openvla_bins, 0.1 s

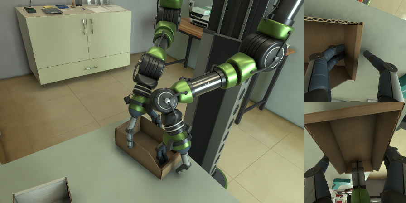R -28 115 759, 10 90 42, 68 -37 64, 123, tips 0 -68 145, 12 71 146, -12 71 146. L 65 211 721, -9 82 56, 75 43 -51, 44, tips 0 29 145, 12 -32 146, -12 -32 146. Base. Camera 592, 9 -83 -56

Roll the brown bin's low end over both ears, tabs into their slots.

128 128 128 128 128 128 217 128 129 128 128 128 128 128 128 128 128 128 128 128 128 128 84 128 126 128 128 128 128 128 128 128 128 128 128
